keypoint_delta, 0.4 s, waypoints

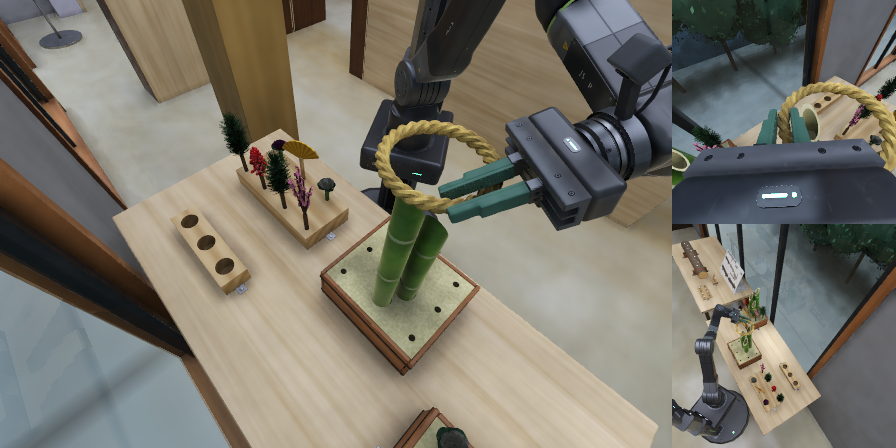R 127 247 203, -90 42 -12, -13 0 99, 18. Camera 736, 0 82 58, 100 0 0

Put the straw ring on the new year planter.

R499655500499500509501500491
